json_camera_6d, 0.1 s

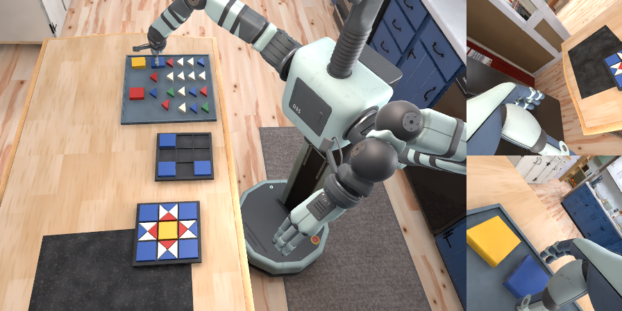R -323 -413 1439, -9 57 82, -19 -82 55, 67, tips 13 0 105, 20 79 105, 5 79 105, -8 34 55. L 123 140 655, -7 56 82, 82 -44 37, 81, tips 13 10 103, 18 -89 104, 3 -89 105, -11 -90 102. Base. Camera 1021, 8 -56 -82
{"right": {"position": [-0.323, -0.413, 1.439], "rotation": [-0.979, 0.107, -0.176, -0.187, -0.817, 0.546], "gripper": 0.067, "thumb": [0.013, 0.000, 0.105], "index": [0.020, 0.079, 0.105], "middle": [0.005, 0.079, 0.105], "ring": [-0.008, 0.034, 0.055]}, "left": {"position": [0.123, 0.140, 0.655], "rotation": [-0.569, -0.701, 0.431, 0.819, -0.436, 0.372], "gripper": 0.081, "thumb": [0.013, 0.010, 0.103], "index": [0.018, -0.089, 0.104], "middle": [0.003, -0.089, 0.105], "ring": [-0.011, -0.090, 0.102]}, "base": [0.000, 0.000, 0.000]}

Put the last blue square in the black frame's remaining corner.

{"right": {"position": [-0.322, -0.407, 1.447], "rotation": [-0.979, 0.105, -0.177, -0.186, -0.819, 0.543], "gripper": 0.067, "thumb": [0.013, 0.000, 0.105], "index": [0.020, 0.079, 0.105], "middle": [0.005, 0.079, 0.105], "ring": [-0.008, 0.033, 0.055]}, "left": {"position": [0.125, 0.137, 0.651], "rotation": [-0.569, -0.701, 0.431, 0.818, -0.428, 0.383], "gripper": 0.081, "thumb": [0.013, 0.010, 0.103], "index": [0.018, -0.089, 0.104], "middle": [0.003, -0.089, 0.105], "ring": [-0.011, -0.090, 0.102]}, "base": [0.000, 0.000, 0.000]}
